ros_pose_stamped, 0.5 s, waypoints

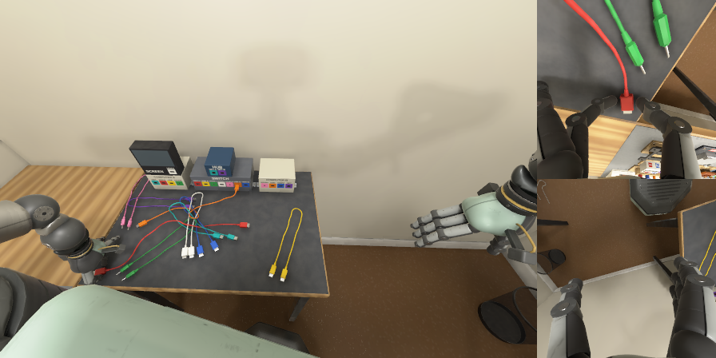R 425 -329 275, 0 0 -100, 0 100 0, 126, tips 0 -75 145, 23 74 147, 0 74 147, -23 74 147. L 203 595 22, -9 18 -98, -90 -44 0, 27, tips 0 23 145, 23 -102 129, 0 -21 146, -23 -102 129. Base. Camera 130 21 699, 64 17 -75, 25 -97 0
right_pose: {position: {x: 0.4248, y: -0.3293, z: 0.2754}, orientation: {x: 0.000, y: -1.000, z: 0.001, w: 0.001}}
right_gripper: {position: 0.1261}
right_thumb: {thumb_x: 0.0000, thumb_y: -0.0753, thumb_z: 0.1451}
right_index: {index_x: 0.0230, index_y: 0.0737, index_z: 0.1467}
right_middle: {middle_x: 0.0000, middle_y: 0.0737, middle_z: 0.1467}
right_ring: {ring_x: -0.0230, ring_y: 0.0737, ring_z: 0.1467}
left_pose: {position: {x: 0.2029, y: 0.5947, z: 0.0223}, orientation: {x: -0.844, y: 0.527, z: 0.087, w: 0.054}}
left_gripper: {position: 0.0269}
left_thumb: {thumb_x: 0.0000, thumb_y: 0.0232, thumb_z: 0.1450}
left_index: {index_x: 0.0230, index_y: -0.1023, index_z: 0.1293}
left_middle: {middle_x: 0.0000, middle_y: -0.0215, middle_z: 0.1464}
left_ring: {ring_x: -0.0230, ring_y: -0.1025, ring_z: 0.1292}
base: {forward: 0.0000, left: 0.0000, turn_left: 0.000}

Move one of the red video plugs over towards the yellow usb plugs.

right_pose: {position: {x: 0.4241, y: -0.3297, z: 0.2756}, orientation: {x: 0.000, y: -1.000, z: 0.000, w: 0.001}}
right_index: {index_x: 0.0230, index_y: 0.0736, index_z: 0.1468}
right_middle: {middle_x: 0.0000, middle_y: 0.0736, middle_z: 0.1468}
right_ring: {ring_x: -0.0230, ring_y: 0.0736, ring_z: 0.1468}
left_pose: {position: {x: 0.2023, y: 0.5949, z: 0.0178}, orientation: {x: -0.843, y: 0.528, z: 0.087, w: 0.055}}
left_gripper: {position: 0.0265}
left_thumb: {thumb_x: 0.0000, thumb_y: 0.0221, thumb_z: 0.1450}
left_index: {index_x: 0.0230, index_y: -0.1024, index_z: 0.1289}
left_middle: {middle_x: 0.0000, middle_y: -0.0218, middle_z: 0.1465}
left_ring: {ring_x: -0.0230, ring_y: -0.1025, ring_z: 0.1288}
base: {forward: -0.0002, left: 0.0001, turn_left: 0.000}
